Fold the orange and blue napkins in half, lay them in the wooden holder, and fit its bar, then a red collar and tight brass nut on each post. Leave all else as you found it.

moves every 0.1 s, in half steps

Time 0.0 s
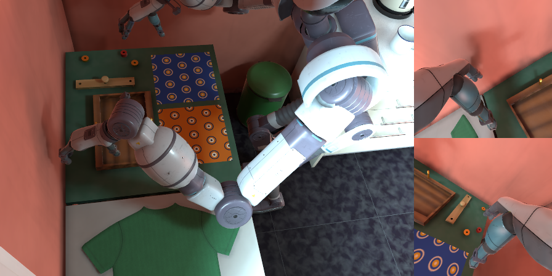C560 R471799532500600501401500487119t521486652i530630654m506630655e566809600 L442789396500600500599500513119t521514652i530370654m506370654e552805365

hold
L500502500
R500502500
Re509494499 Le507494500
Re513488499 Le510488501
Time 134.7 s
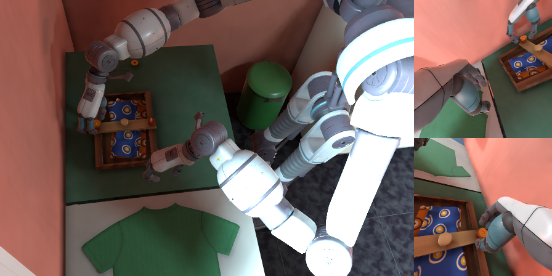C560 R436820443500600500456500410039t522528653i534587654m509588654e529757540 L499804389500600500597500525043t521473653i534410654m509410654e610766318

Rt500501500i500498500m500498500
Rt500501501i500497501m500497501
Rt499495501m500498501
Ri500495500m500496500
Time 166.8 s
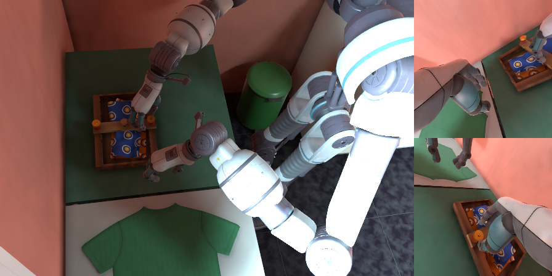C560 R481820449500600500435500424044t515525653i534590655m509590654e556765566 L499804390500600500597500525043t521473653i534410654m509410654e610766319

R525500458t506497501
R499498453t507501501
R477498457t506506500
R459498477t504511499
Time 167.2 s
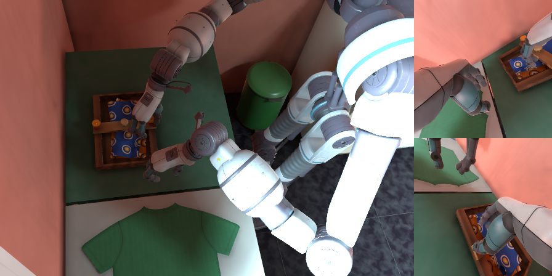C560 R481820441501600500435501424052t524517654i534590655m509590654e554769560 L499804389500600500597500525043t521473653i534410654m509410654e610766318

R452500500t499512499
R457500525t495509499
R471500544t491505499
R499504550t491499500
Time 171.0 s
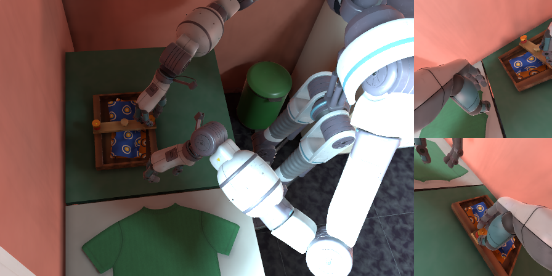C560 R484819450501600499419500441016t518538653i535572655m509577654e563770565 L499804389500600500597500525043t521473653i534410654m509410654e610766318

R498500501503562501500t510536486
R497500502503562501500
R498500504503562501500
R498500504503562501500e524544430
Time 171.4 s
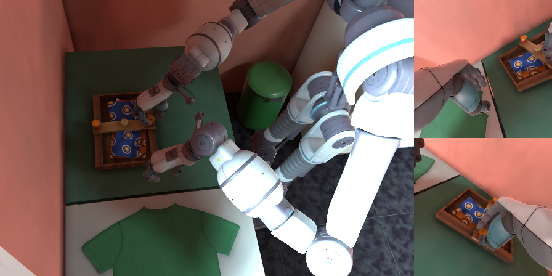C560 R484819450501600499402500482015t520539653i534571654m508578655e571782552 L499804389500600500597500525043t521473653i534410654m509410654e610766318

R497500507503562501500t508534486m500480491
R497500509503558501500
R499500510503538501500i497487494m499478490
R499500510t506526491i497490496m498482493
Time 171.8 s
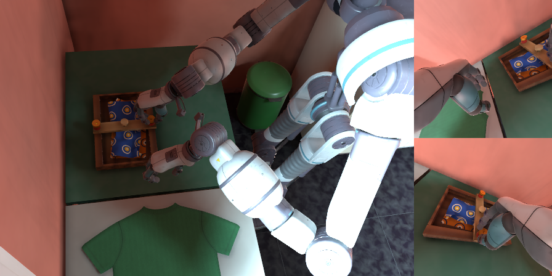C560 R484819450500600499402500518015t520539653i534570654m511580655e575788539 L499804389500600500597500525043t521473653i534410654m509410654e610766318

Rt503509498i499497499m498493498
Rt501500500i500501500m499500500
R500502507502502499500m500501500
R500502504t500501499i499499499
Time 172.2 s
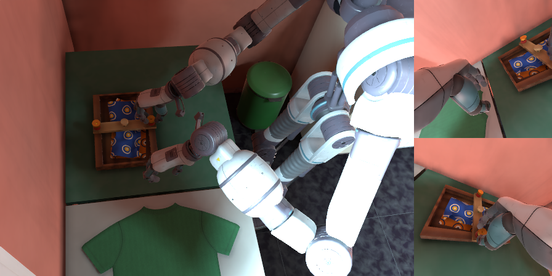C560 R484819450500600499402500520020t521537653i535573654m510580655e575789538 L499804389500600500597500525043t521473653i534410654m509410654e610766319

Rt499501499i499499499m500502500
Rt499499500i499501500m500504500
Rt500495500i500508500m500506500
Rt500491500i500514500m500508500
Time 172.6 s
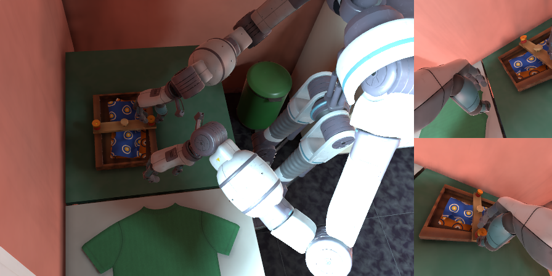C560 R484819451500600500402500521024t521535653i535575654m510583655e575789538 L499804389500600500597500525043t521473653i534410654m509410654e610766319

Ri499515500
Rt500496500i499508500m499502499
Rt501500500i499501500m499499499
R500500500500494500500i500498500
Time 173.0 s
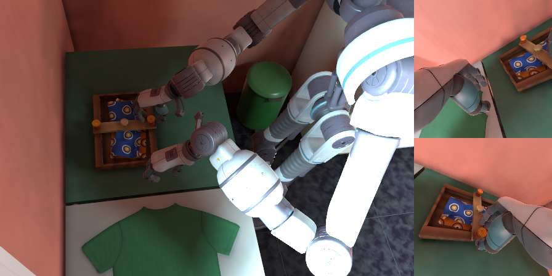C560 R484819451500600500402500521041t521528653i534590654m509589654e575789538 L499804389500600500597500525043t521473653i534410654m509410654e610766319

R500500500500462500500m500499500
R500500500500428500500e472452594
R499500503500412500500
R499500503497410499500
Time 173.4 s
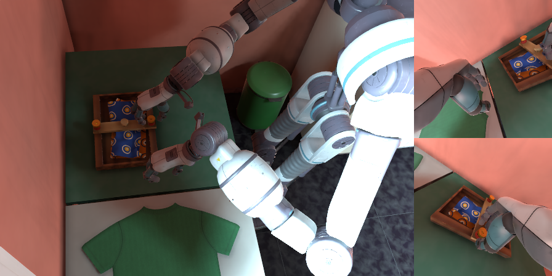C560 R484819451499600502402500479040t522528653i534588654m509588654e570781553 L499804389500600500597500525043t521473653i534410654m509410654e610766318

R501502502496408498500
R500498500497408499500
R498498501497410499500
R498498501496416498500
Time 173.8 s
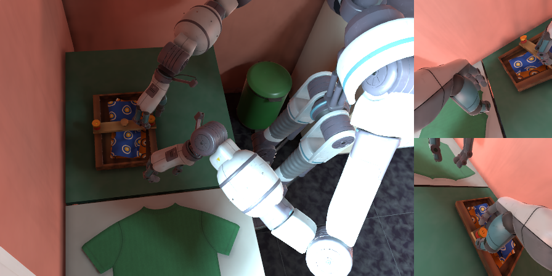C560 R484820451499600502436501423039t522528653i534588654m509588654e558764569 L499804389500600500597500525043t521473653i534410654m509410654e610766319

R497496502496446498500
R498498501496478498500
hold
hold
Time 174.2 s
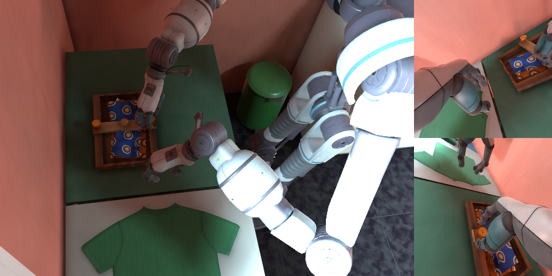C560 R484819451500600500457500410039t522528653i534588654m509588654e552758572 L499804389501600500597500525043t521473653i534410654m509410654e610766319

hold
hold
Rt500502500i500498500m500497500
Rt500504500i500496500m500495500
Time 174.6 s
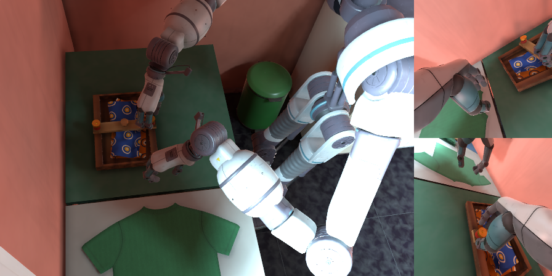C560 R484819451500600500456500410038t522529653i534588654m509588654e552758572 L499804389500600500597500525043t521473653i534410654m509410654e610766319

Rt500504500
Rt500504500i500496500m500495500
Rt500503500i500496500m500495500
Rt500503500i500496500m500495500
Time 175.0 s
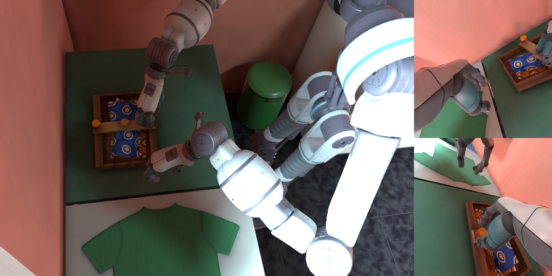C560 R484819451500600500456500410029t522533653i534583654m509582654e552758572 L499804389500600500597500525043t521473653i534410654m509410654e610766319

Rt499503500i500496500m500495500
Rt499504500i500496500m500495500
Rt500499500i500496500m500500499
Ri500496500m500501499
R500500500t500505499i499499500m500497499
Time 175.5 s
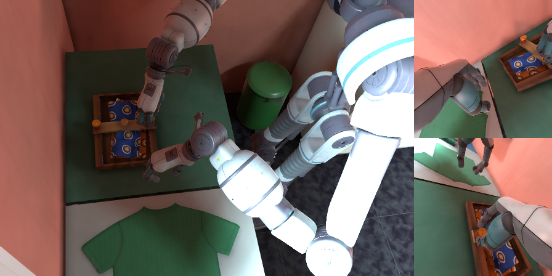C560 R484819451500600500456500410023t522534653i534577655m509579654e552758571 L499804389500600500597500525043t521473653i534410654m509410654e610766319

Rt501519495i498493497m499490497
Rt503528491i498488496m499486495
hold
R500500500500510500500
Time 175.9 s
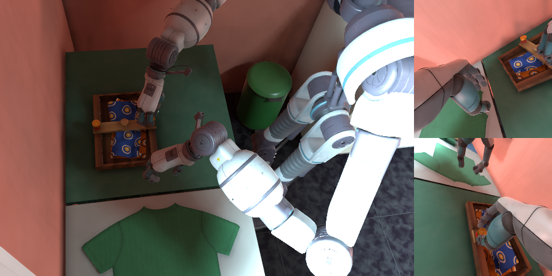C560 R484819451500600500456500410018t522537653i534576654m509577654e552758572 L499804389500600500597500525043t521473653i534410654m509410654e610766319

R499500498500534500500t502525492
R501500497502554499500
R500500500500562500500t504529490i498489496m499485494
R498500501501564502500t506531488i498488495m499482492
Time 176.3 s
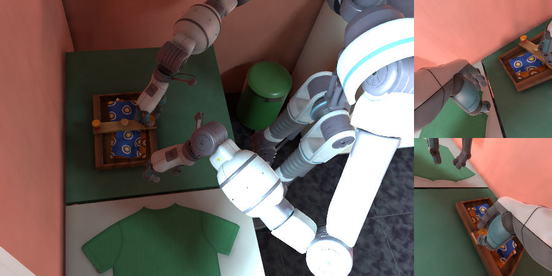C560 R484819450501600499426500433017t519538652i534573653m509578655e559766568 L499804389500600500597500525043t521473653i534410654m509410654e610766319

R497500502501564502500t507534486i498488495m499480490
R498500501501552502500e529544460
R498498501501528502500t509533487m499481491
hold
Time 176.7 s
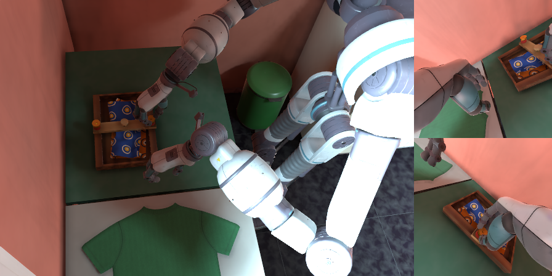C560 R484819451500600499410500457015t516540652i535573653m509578654e566774562 L499804389500600500597500525043t521473653i534410654m509410654e610766318

hold
hold
R498500501502526499500t512533487m498480490
R497500502502548499500
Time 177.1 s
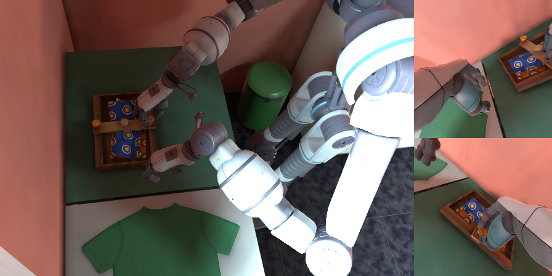C560 R484819451500600499405500468014t515540652i535573653m508577654e567776560 L499804389500600500597500525043t521473653i534410654m509410654e610766318

R498498501502538499500t514533487i496488495
hold
hold
Rt517533487
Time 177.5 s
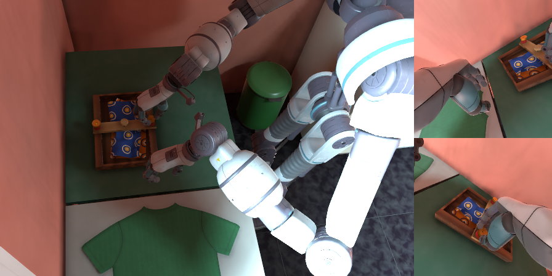C560 R484819450500600500403500478014t514540652i535573653m507577654e569780554 L499804389500600500597500525043t521473653i534410654m509410654e610766318

Rt513525492i497491497m500485494
Rt505509498i499497499m500495498
Rt500499500i500501500m501500500
R498500504m500500499
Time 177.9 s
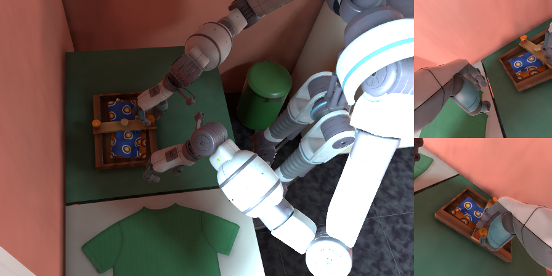C560 R484819450500600500403500478017t514539652i535574653m507579655e569780554 L499804389500600500597500525043t521473653i534410654m509410654e610766318

Rm500500499
Rt501500500i499500500m499501500
Rt500498499i499501499m500503500
R500500500500500500500t502493500i499506500m500507501
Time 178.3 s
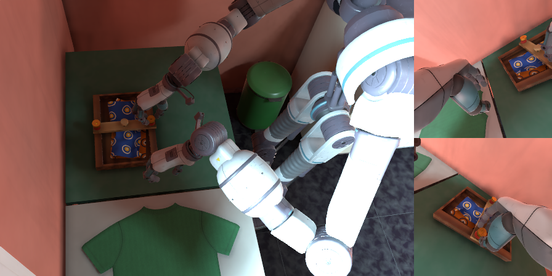C560 R484819451500600500402500479022t514536652i535578653m507580654e569780554 L499804389500600500597500525043t521473653i534410654m509410654e610766318

Rt505489501i500512500m501510500
Rt506491501i499513500m502508500
Rt504495501i499507501
Rt502498501
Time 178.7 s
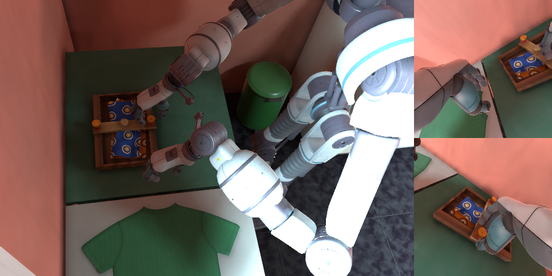C560 R484819451500600500402500479043t520526653i534590654m509589654e569780554 L499804389500600500597500525043t521473653i534410654m509410654e610766318

hold
Rt501500500
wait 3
R500486500
R500470500
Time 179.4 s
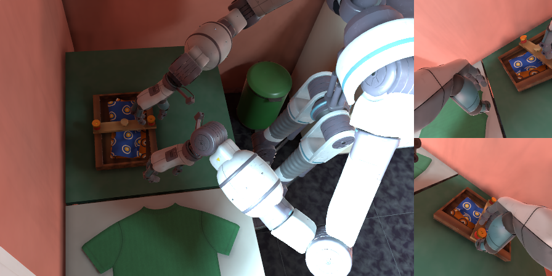C560 R484817451500600500402500479043t521526653i534590655m509590654e569780554 L499804389500600500597500525043t521473653i534410654m509410654e610766318

R500454507
R500450522
R496460550500504500500
R494476580500506500500e512468563
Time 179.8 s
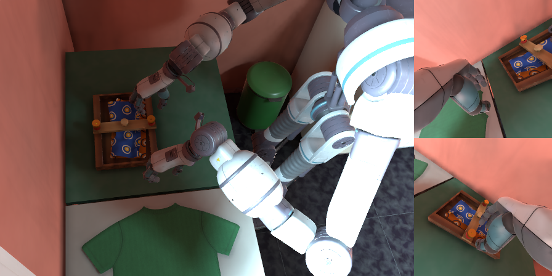C560 R483809456500600500402500480043t521526653i534590655m509590654e568777558 L499804389500600500597500525043t521473653i534410654m509410654e610766318

R493490597500506500500e522460579
R491490601500506500500
R491494601500506500500
R491494601500506500500
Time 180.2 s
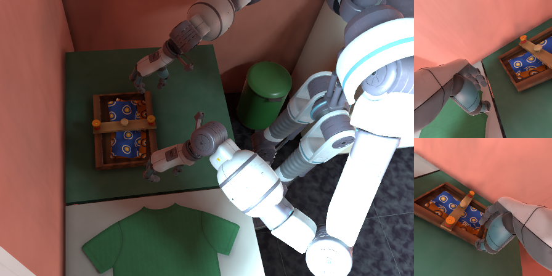C560 R482806479500600500401500485043t521526653i534590655m509590654e574769575 L499804389500600500597500525043t521473653i534410654m509410654e610766318

R493494600502506499500
R493492600502508499500
R492492598500508500500e527440568
R493494593500506500500
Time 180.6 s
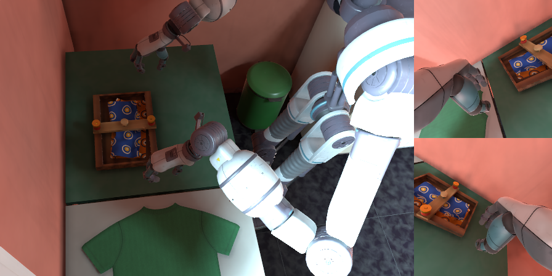C560 R480805500500600500401500490043t521526653i534590655m509590654e580758589 L499804389500600500597500525043t521473653i534410654m509410654e610766318

R494496580500504500500
R495498563499504498500
R496496545500504500500
R496496531
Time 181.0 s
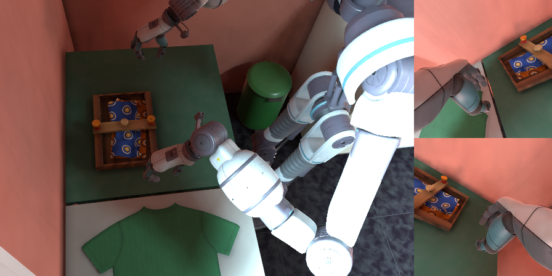C560 R479804512500600500400500492043t521526653i534590655m509590654e585748598 L499804389500600500597500525043t521473653i534410654m509410654e610766318

R501500516
hold
R500500500
hold
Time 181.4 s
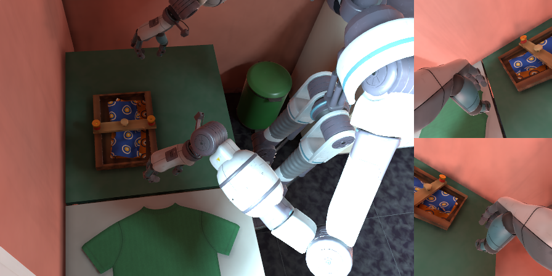C560 R479804514500600500400500492043t521526653i534590655m509590654e586747600 L499804389500600500597500525043t521473653i534410654m509410654e610766319

hold
hold
hold
hold
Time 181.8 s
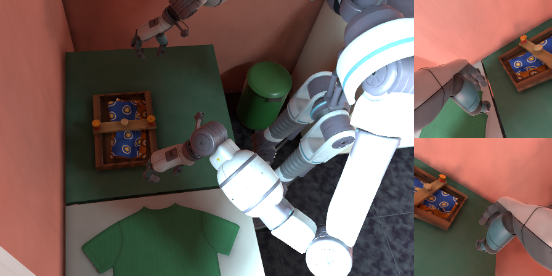C560 R479804514500600500400500492043t521526653i534590655m509590654e585747600 L499804389500600500597500525043t521473653i534410654m509410654e610766319

hold
hold
hold
hold
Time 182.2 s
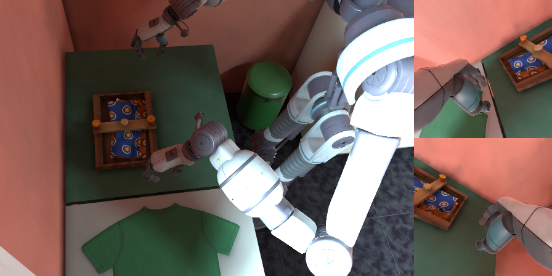C560 R479804514500600500400500492043t521526653i534590655m509590654e585747600 L499804389500600500597500525043t521473653i534410654m509410654e610766319

done
